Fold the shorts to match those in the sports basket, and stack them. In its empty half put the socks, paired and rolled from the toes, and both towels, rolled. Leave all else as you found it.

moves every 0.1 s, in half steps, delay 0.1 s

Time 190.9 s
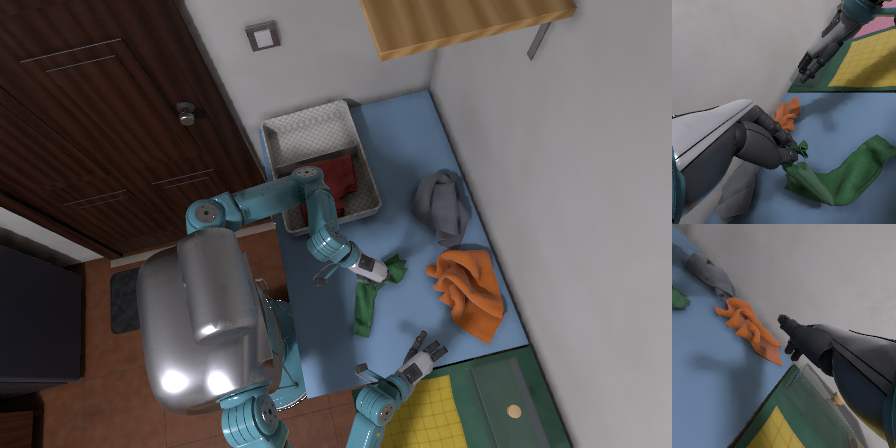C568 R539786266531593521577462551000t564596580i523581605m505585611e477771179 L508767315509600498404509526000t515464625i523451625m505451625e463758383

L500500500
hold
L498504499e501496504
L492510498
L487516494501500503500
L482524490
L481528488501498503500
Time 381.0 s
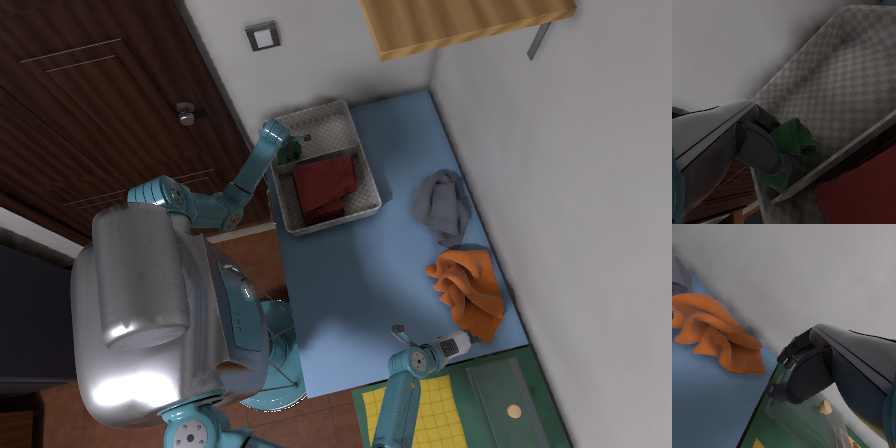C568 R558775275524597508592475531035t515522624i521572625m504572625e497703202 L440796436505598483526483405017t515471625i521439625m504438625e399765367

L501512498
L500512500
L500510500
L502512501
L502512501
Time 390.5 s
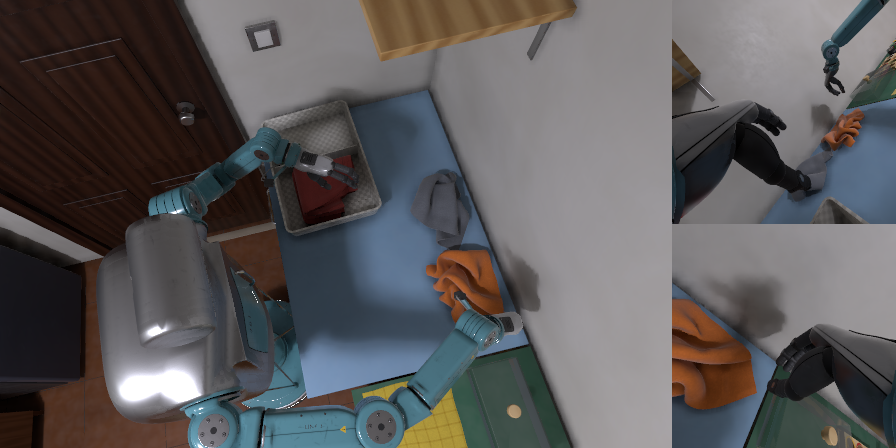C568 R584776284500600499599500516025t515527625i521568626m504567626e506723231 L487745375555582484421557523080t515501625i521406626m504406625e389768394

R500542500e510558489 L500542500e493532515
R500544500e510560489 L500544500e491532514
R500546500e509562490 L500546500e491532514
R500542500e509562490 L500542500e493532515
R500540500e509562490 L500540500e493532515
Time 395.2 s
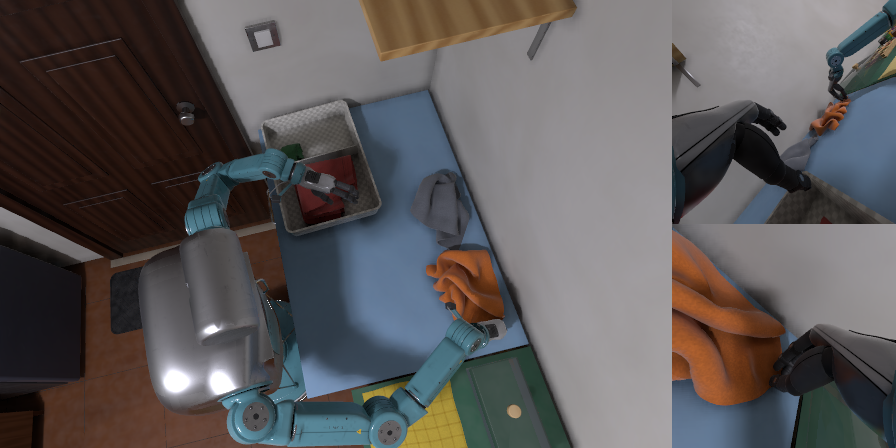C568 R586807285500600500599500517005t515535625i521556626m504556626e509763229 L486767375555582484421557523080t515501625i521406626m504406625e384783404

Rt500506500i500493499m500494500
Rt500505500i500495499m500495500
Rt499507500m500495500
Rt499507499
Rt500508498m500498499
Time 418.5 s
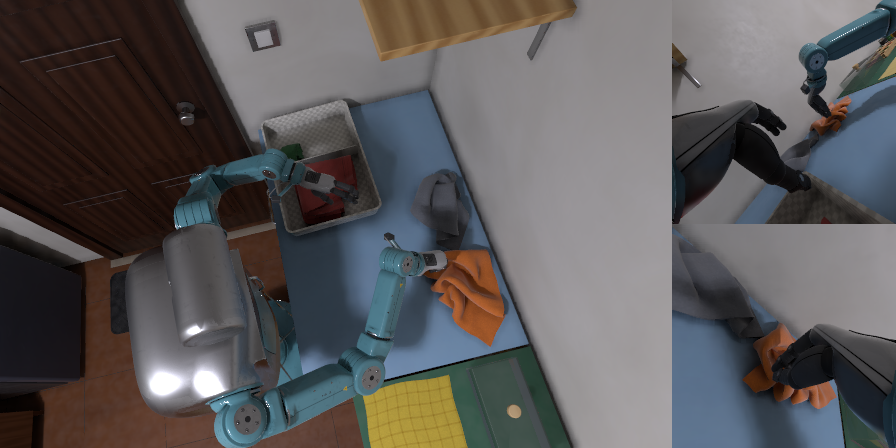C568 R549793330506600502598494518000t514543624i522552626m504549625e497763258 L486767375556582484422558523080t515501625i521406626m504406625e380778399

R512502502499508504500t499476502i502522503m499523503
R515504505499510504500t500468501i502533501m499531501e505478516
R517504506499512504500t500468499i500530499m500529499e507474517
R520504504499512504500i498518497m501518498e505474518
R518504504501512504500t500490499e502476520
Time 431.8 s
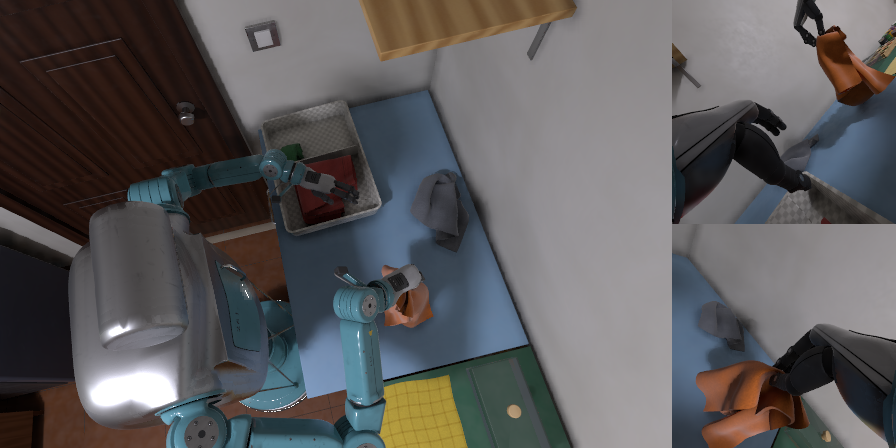C568 R525739306516598509587482546001t516535625i522549625m504552625e495725222 L486767375556582484422558523080t515501625i521406626m504406625e371751386

Re494510506
hold
hold
hold
hold
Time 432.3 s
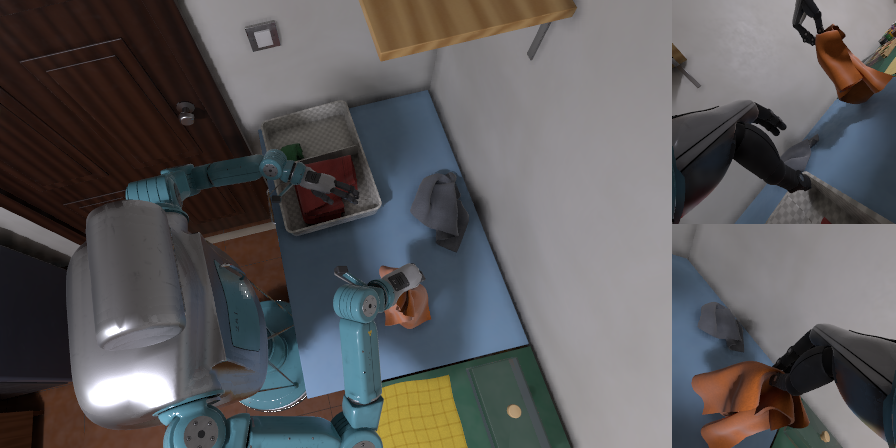C568 R525738306516598509587482546001t516535625i522549625m504552625e494726223 L486767375555582484422558523080t515501625i521406626m504406625e371751386

hold
hold
hold
hold
hold
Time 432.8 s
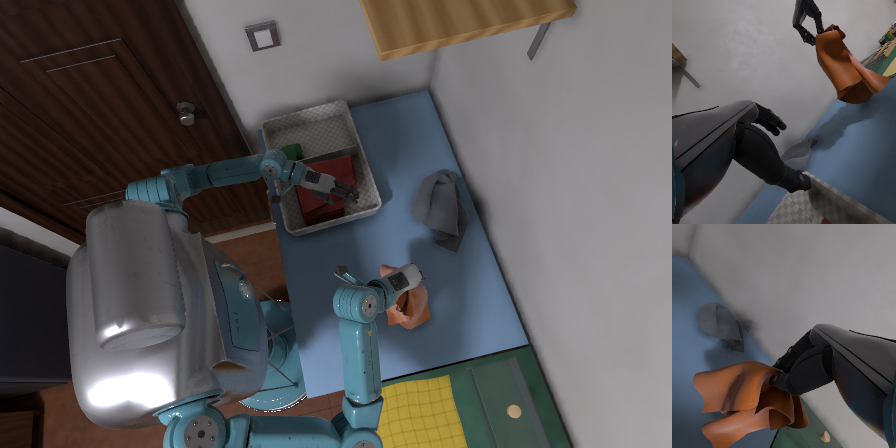C568 R525738306516598509587482546001t516535625i522549625m504552625e494726223 L486767375556582484422558523080t515501625i521406626m504406625e371751386

hold
hold
hold
hold
hold
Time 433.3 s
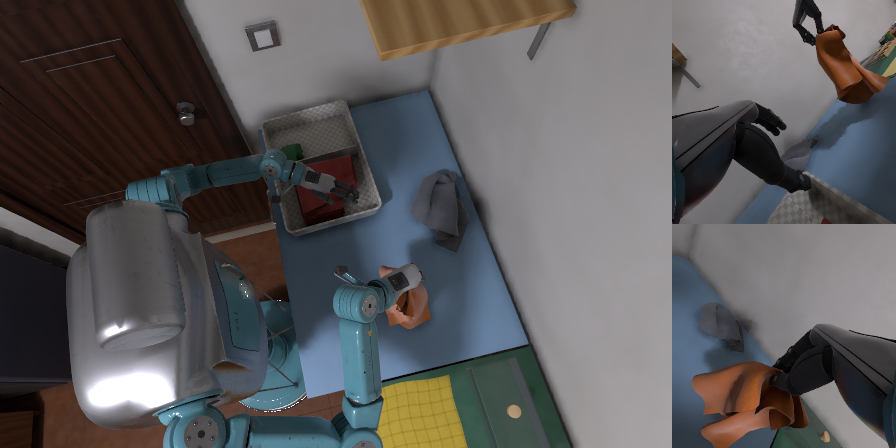C568 R525738306516598509587482546001t516535625i522549625m504552625e494726223 L486767375556582484422558523080t515501625i521406626m504406625e371751386

hold
hold
hold
hold
hold
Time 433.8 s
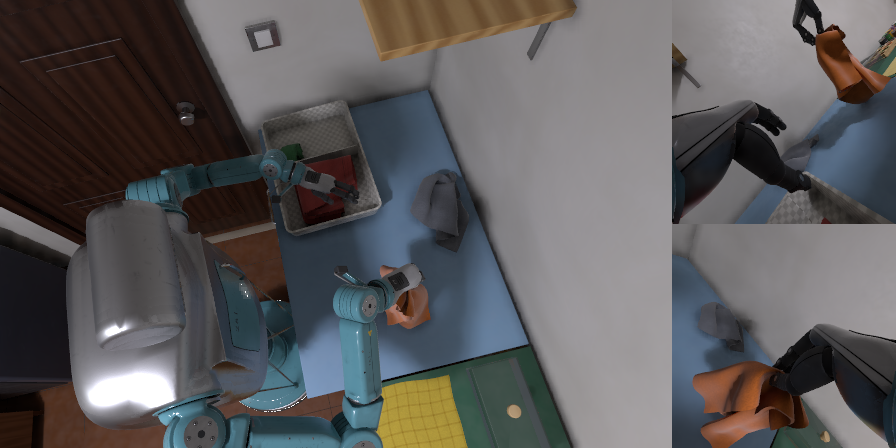C568 R525738306516598509587482546001t516535625i522549625m504552625e494726223 L486767375556582484422558523080t515501625i521406626m504406625e371751386

hold
hold
hold
hold
hold
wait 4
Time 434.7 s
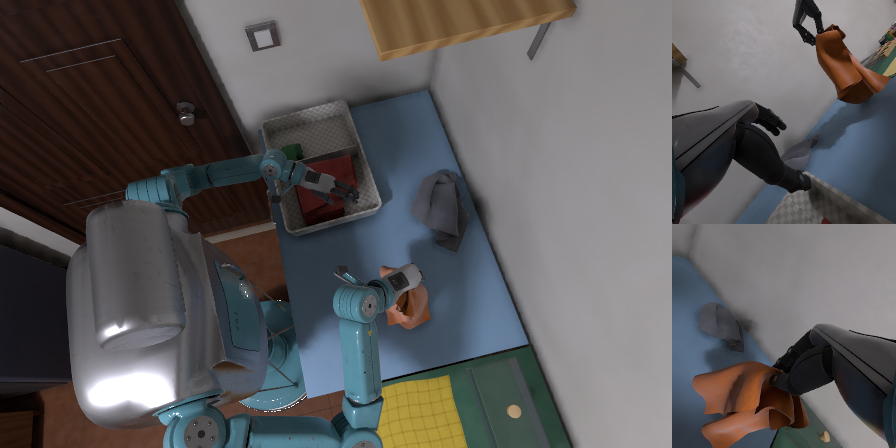C568 R525738306516598509587482546001t516535625i522549625m504552625e494726223 L486767375556582484422558523080t515501625i521406626m504406625e371751386

hold
Le496480526
Le495452555
Le498436566
Le503436562
Le508442555
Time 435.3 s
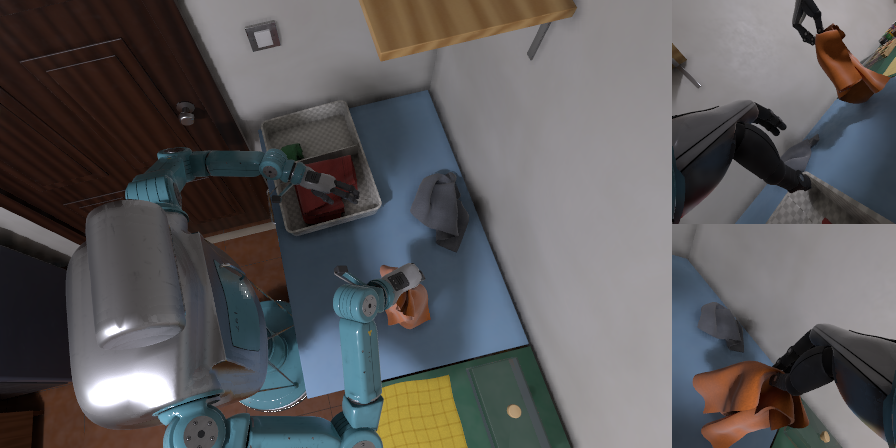C568 R525738306516598509587482546001t516535625i522549625m504552625e494726223 L486767375555582484422558523080t515501625i521406626m504406625e370740398

L500500500e511448545
Le512454535
Le510462526
Le510468520
Le509474518
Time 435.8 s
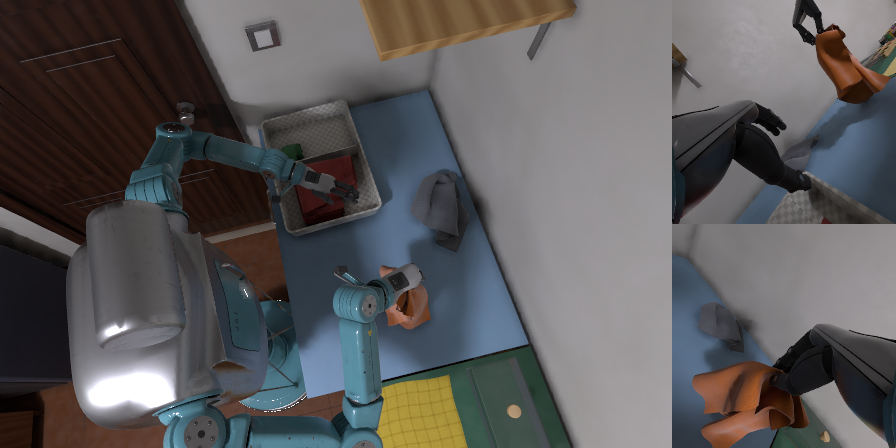C568 R525738306516598509587482546001t516535625i522549625m504552625e494726223 L486767375556582484422558523080t515501625i521406626m504406625e373729407

Le508478515
Le507482511
Le508484509
Le506486508
Le506488508
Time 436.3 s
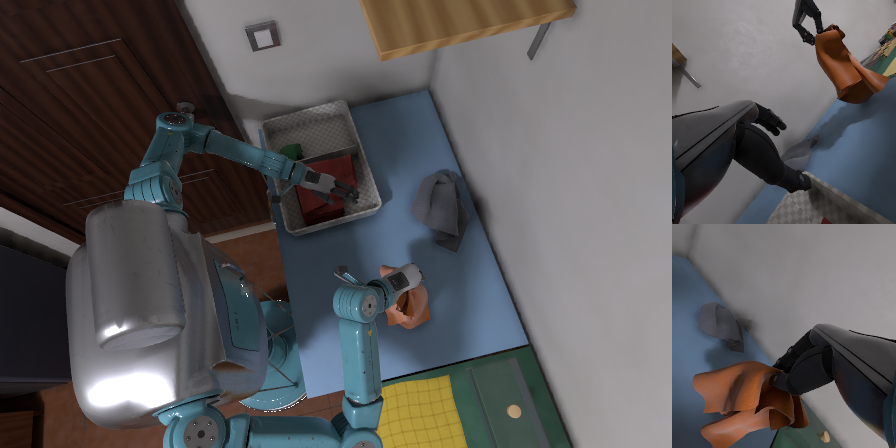C568 R525738306516598509587482546001t516535625i522549625m504552625e494726223 L486767375556582484422558523080t515501625i521406626m504406625e374724410

hold
Le506488506
hold
Le506486506
hold
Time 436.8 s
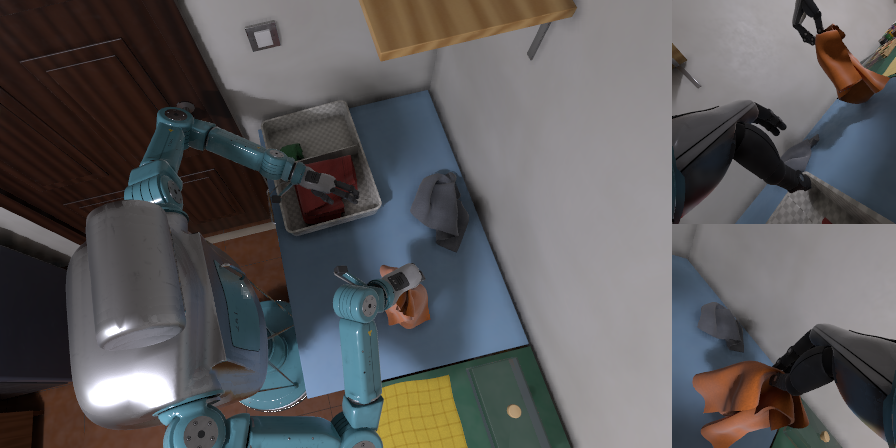C568 R525738306516598509587482546001t516535625i522549625m504552625e494726223 L486767375555582484422558523080t515501625i521406626m504406625e376722411

Le506488506
hold
Lt500501500m500501500e506488506
R499496502499502502500 L501498498496498499500t500495500i500505500m500505500
R499494502499506502500 L502496494492494498500t500490500i500510500
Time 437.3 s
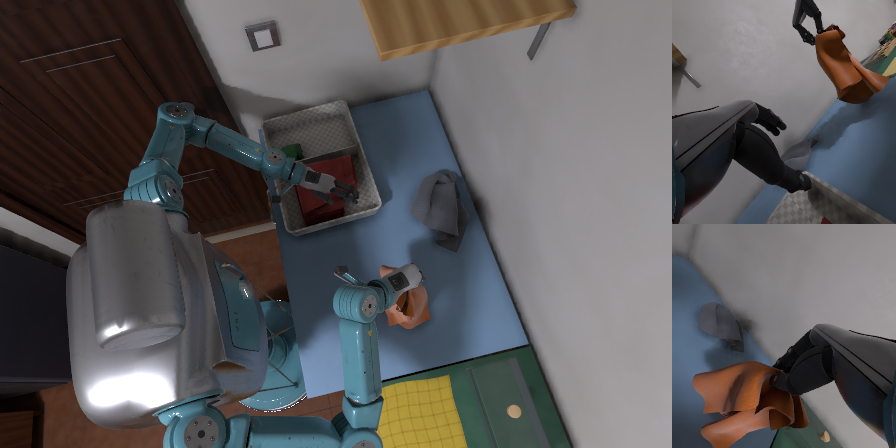C568 R525738306516598509587482546001t516535625i522549625m504552625e494726223 L486767375555582484422558523080t515501625i521406626m504406625e377719412

R499490504500510500500 L501496490484490497500m500505500
R499484504500514500500 L500494485478486495500t500497500i500504500m500505500
R498482506498518499500 L501494484477484493500t500498500i500502500m500505500
R498482506498520499500 L501494484477484493500t500498500i500502500m500501500
R498484506500520500500 L501494484475484492500t500493500i500505500m500501500
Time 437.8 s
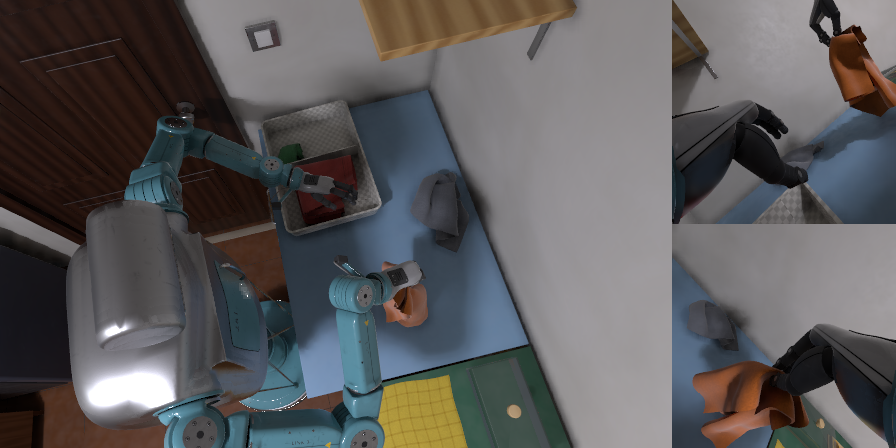C568 R525735307516598506592483536001t516535625i522549625m504553625e495725228 L487766371561576477423564505062t515492625i521415626m504414625e373727408

R498484506500520500500 L501494484475484494500t500501500i501500500e482544465
R498484506500520500500 L502494482477484495500t500496500i500503500m500504500e484542463
R498484508500520500500 L502492482477484493500t500502500i500498500m500501500e484546457
R498486506498520499500 L502496482475484492500m500501500
R496486505498518499500e506482527 L502496482475484492500
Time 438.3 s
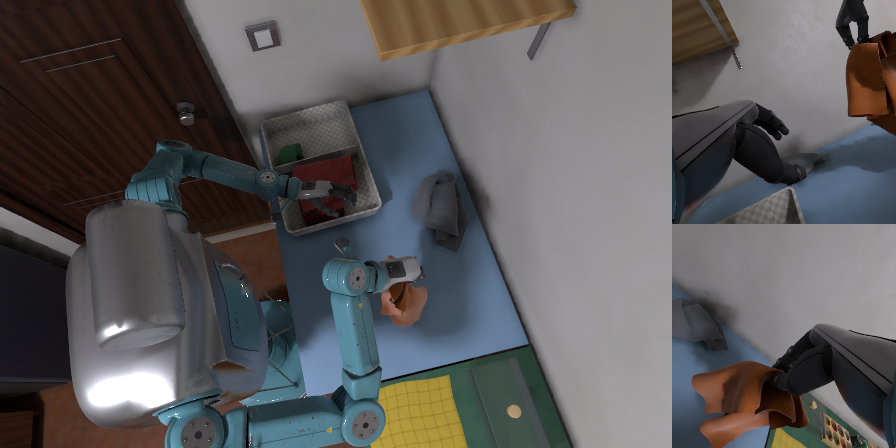C568 R525731308517599504597483518001t515535625i522549625m504553625e495722236 L487763366569566471428566479057t515489625i521418626m504416625e369739398

R498486506500518500500e508474521 L502496482475484492500
R498486508500520500500e515452513 L502496480477484495500
R498488508500520500500e521430507 L502496480477484495500
R498488506500520500500e520424504 L502496480475484492500
R498490506499520502500e515430507 L502498480475484492500
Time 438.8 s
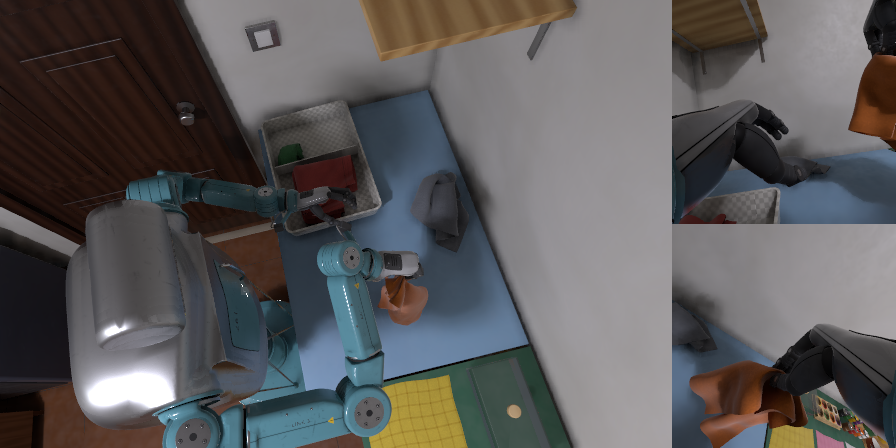C568 R524728310518598500598482501001t515535625i522549625m504553625e498712241 L488762361578554468437563455059t515490625i521416626m504416625e365752383

R498490506499518502500e509434511 L503498478477484493500
R498490506500520500500e505438516 L503498478477484495500
R498490508500522500500e501440517 L503496478475486494500
R498492508500524500500e496442524 L501498477475486492500
R498490508500524500500e493448527 L503498478475484492500
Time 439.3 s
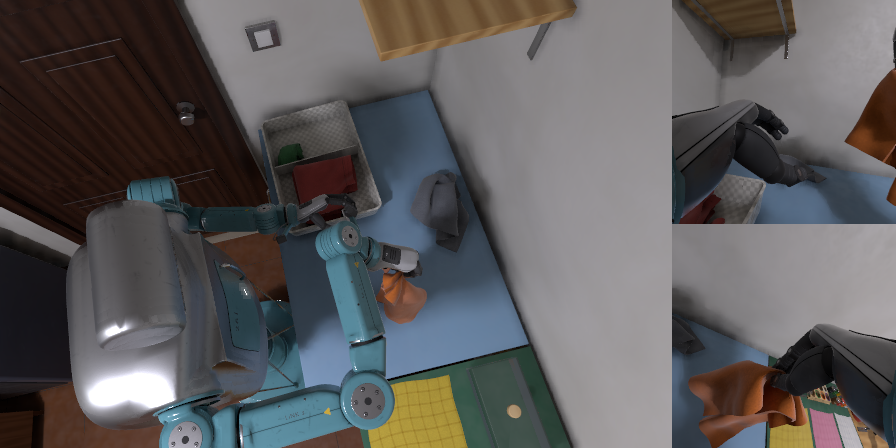C568 R523725311517598496596483480001t514535625i522549625m504553625e500692246 L490760355586540469450553432059t515490625i521416626m504416625e364762356

R496492505500524500500e491452527 L503500478477484495500
R498492506500524500500e489456528 L504500476477484495500
R498492508500524500500e486458529 L504500476475484492500
R496492507502524501500e485460527 L502498480481488494500
R496494505500518500500e489474522 L501498490490494497500e504496461
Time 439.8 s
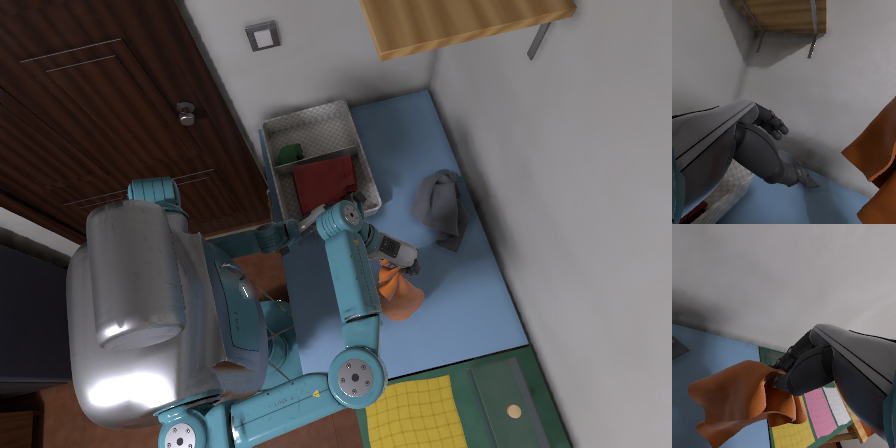C568 R523723313516598493590483459001t514535625i522549625m504554625e497680254 L491760349592529474464540416059t515490625i521416626m504416625e367763330

R499496504
hold
hold
R501500498502500501500
hold
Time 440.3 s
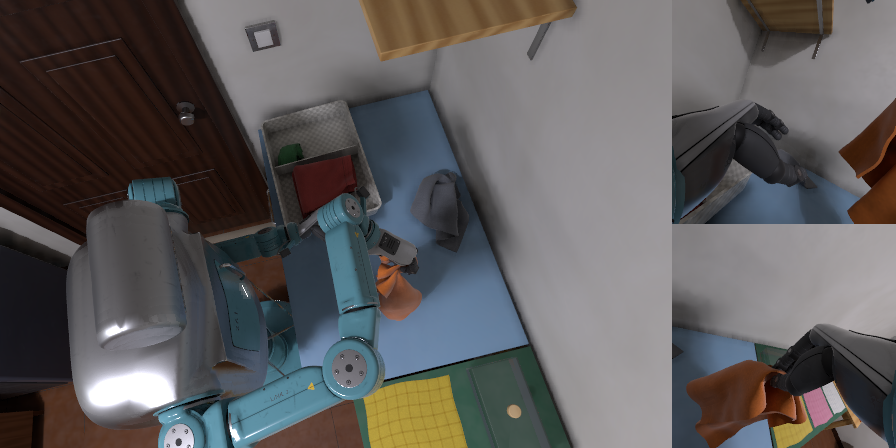C568 R523723313515599492588483456001t514535625i522549625m504554625e496679255 L491760349592528474464539415059t515490625i521416626m504416625e367763330

R500500500
hold
hold
hold
hold
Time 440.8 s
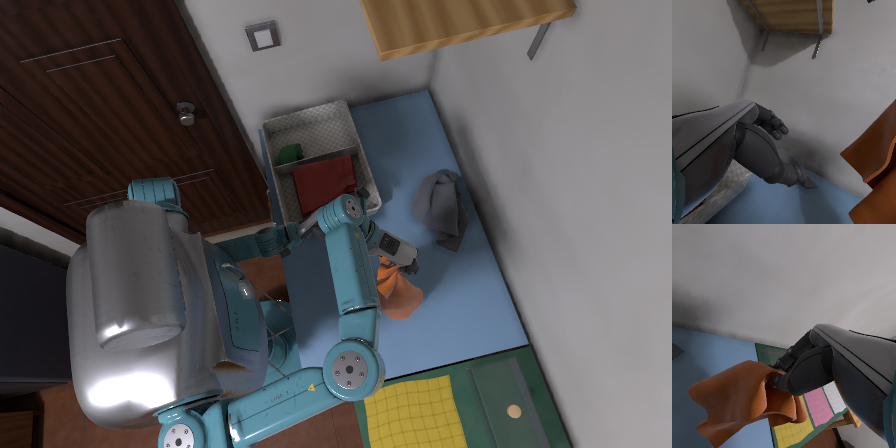C568 R522723313515599493588483456001t514535625i522549625m504554625e496679255 L491760349592528474464539415059t515490625i521416626m504416625e367763330

hold
hold
hold
hold
hold
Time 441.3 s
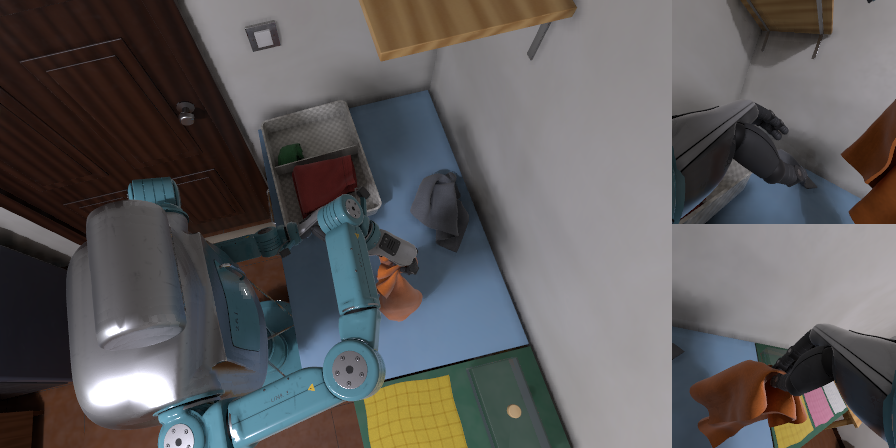C568 R523723313515599493588483456001t514535625i522549625m504554625e496679255 L491760349592528474464539415059t515490625i521416626m504416625e367763330

hold
hold
hold
hold
hold
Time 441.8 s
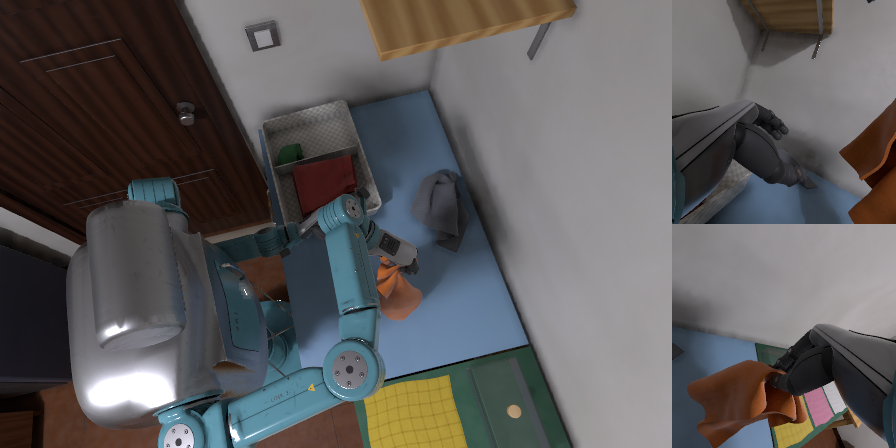C568 R523723313515599493588483456001t514535625i522549625m504554625e496679255 L491760349592528474464539415059t515490625i521416626m504416625e367763330

hold
hold
hold
hold
hold
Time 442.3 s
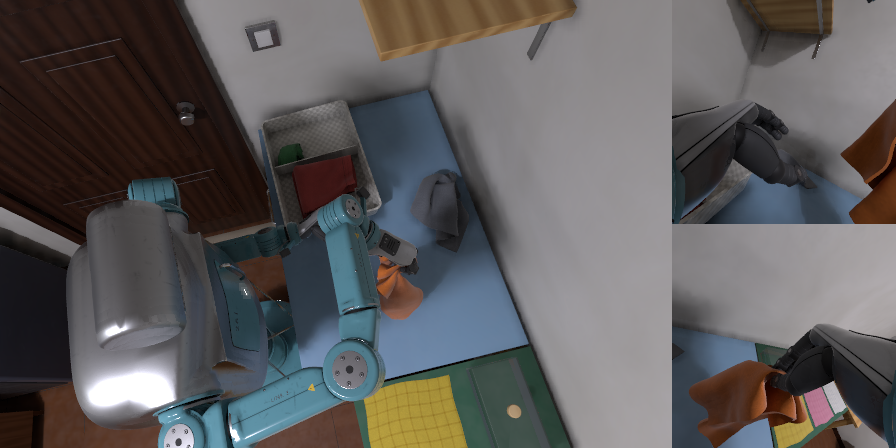C568 R523723313515599493588483456001t514535625i522549625m504554625e496679255 L491760349592528474464539415059t515490625i521416626m504416625e367763330

hold
hold
hold
hold
hold
